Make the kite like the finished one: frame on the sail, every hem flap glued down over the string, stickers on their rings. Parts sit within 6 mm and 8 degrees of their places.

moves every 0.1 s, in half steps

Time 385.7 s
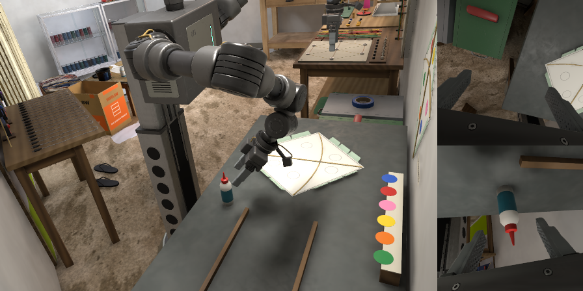C531 R490656459432573508489500401075e503563423 L600606591500600500464500407110e564522639

R440568510505500542500
R448558506503500536500
R460546505503500530493e523566541
R468536503503500522500e527546541
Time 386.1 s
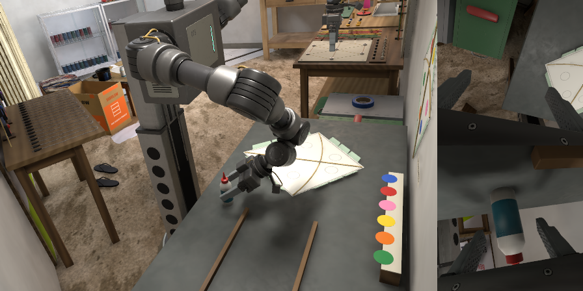C531 R479668461416553510488500401075e510581431 L600606591500600500464500407110e564522639

R474530503503500518460e527534541
R486518502500500510460
R496506502500500504460
R500500500500500500461
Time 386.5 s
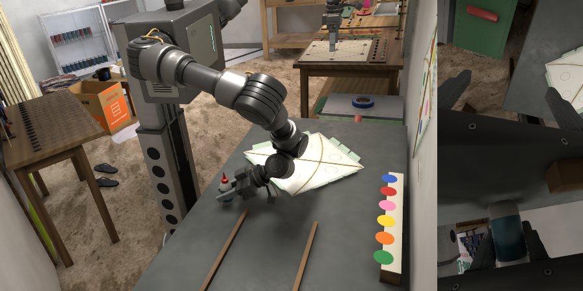C531 R476673462411545510488500401035e513585437 L600606591500600500464500407110e565522639

hold
hold
hold
hold
R504470500504500498500 L490510490498512496500
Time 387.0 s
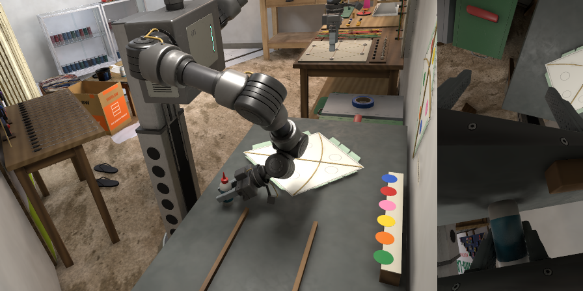C531 R476673461411545510488500401035e513585437 L600606591500600500464500407110e565522639

R510442504510504492500 L479524477496526494500
R528424513527510477500 L463540461494546488500
R547428520545514462500 L450552448492560486500
R571450528556514442500 L438562434485570484500e512526504
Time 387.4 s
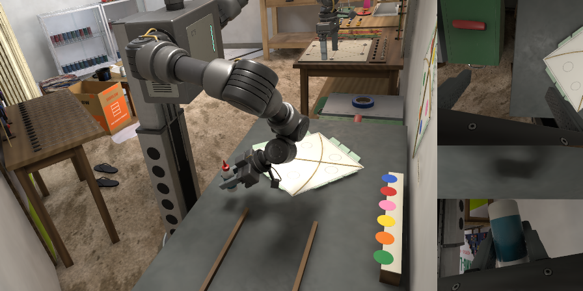C531 R482660464420555523485519403035e505571425 L594613584506600495439500421110e566525641

R589478531556514426500e385470404 L428568426481576485485
R603506531545508412500e387498416 L419568423480576487500
R615522528533502405500e406508437 L413566423480574489468
R631522532523494401500e435506464 L409562423478568493500
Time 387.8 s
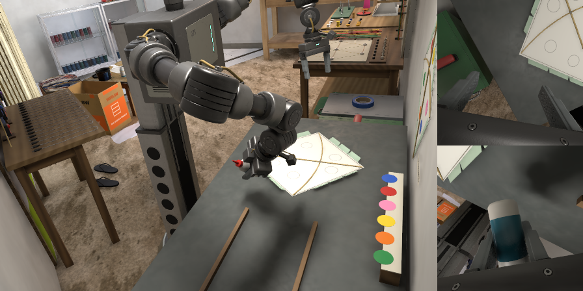C531 R498658469455576547499552415035e485567409 L580626570509598480410500457089e570533639

R643514535519488403500e459520477 L408562427476564495479
R649494537525484405500e465532483 L404556429476558497500
R645478539533482407500e461542485 L398554429478552499478
R631462534541486407500e457556485 L394548429480544503500
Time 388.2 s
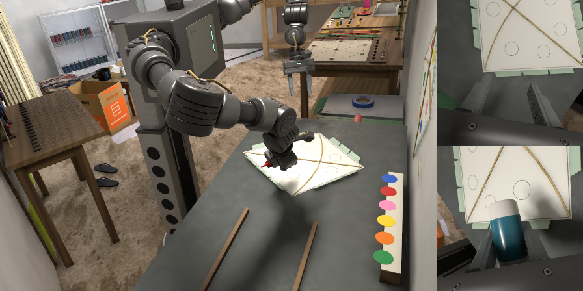C531 R531658478509578561548551428035e477572406 L558639554499592461400500504047e576545632

R619458530545492406500e456570489 L390546430482538503474
R609464524541500403500e462590499 L392548436482532503500
R599478523533506403500e474606513 L396556441482530505472
R585516517523512411500 L408568449484526507500
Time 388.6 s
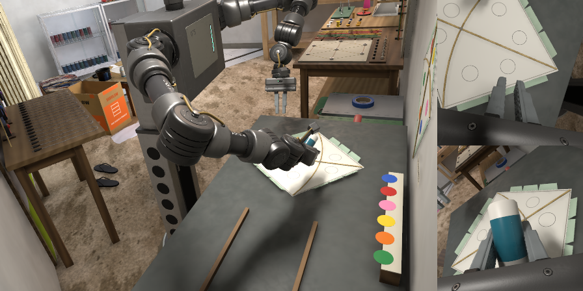C531 R553651483547539579577525441035e471588406 L536649540486587452404500528007e580561618

R568550512516516425500 L425578456488522504500
R540574509508514450500 L439594464490516504500
R516572503503508474500 L453604474492512502500e483618483
R504548502 L470596487496508502500
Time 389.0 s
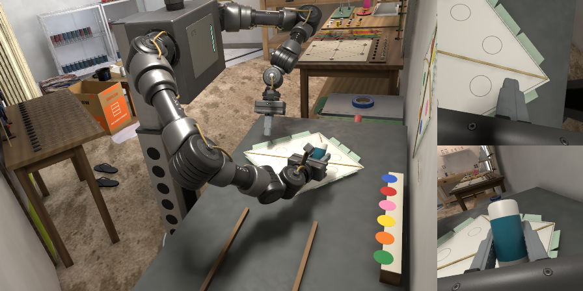C531 R563662484563513577577501436035e472610415 L522668532477583448408500540000e578585611

L484576495
L496550498
R498502502 L500532500498500500500
hold
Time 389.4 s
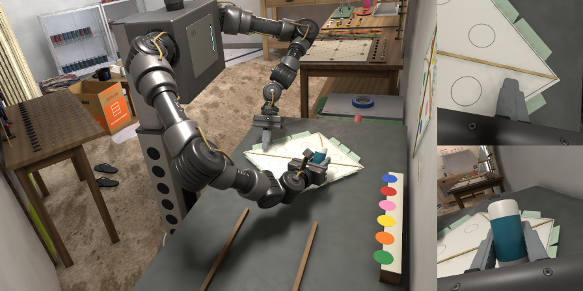C531 R563664485564512576577500436035e472612416 L520679531476582448409500542000e575596611

L500504502
hold
hold
R500504502
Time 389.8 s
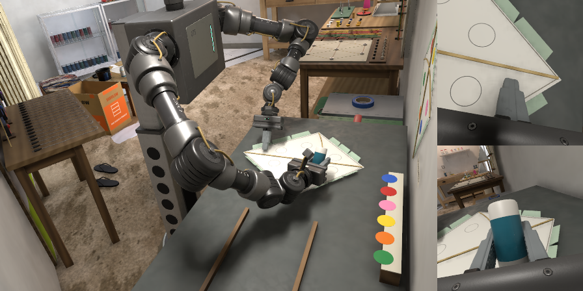C531 R563665485563512576577500436035e472612416 L520679531476581447409500542000e575596612

R500508502
R500510502
R500508500
hold
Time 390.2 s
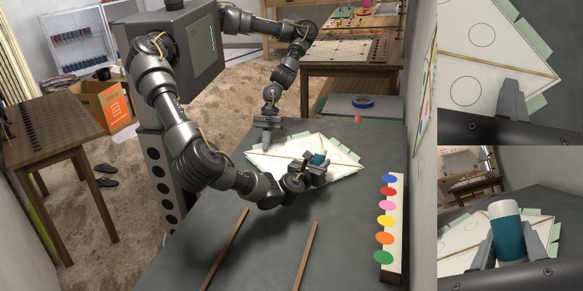C531 R563666485563512576577500436035e473613417 L520679531476581447409500542000e575596612

hold
R510500504
R524500509
R543500519 L500504502502500500500
R555500524
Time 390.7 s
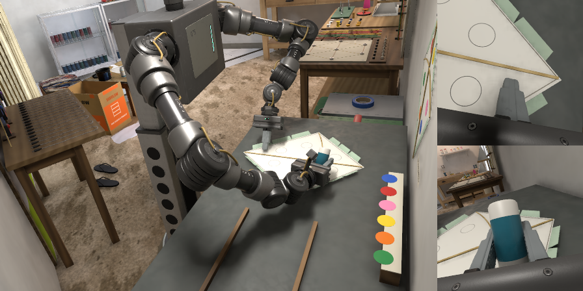C531 R566666486563512576577500436035e476614419 L520679531476581447409500542000e575596612

R561498526
R561498526500502500500
R561500526
R559500526
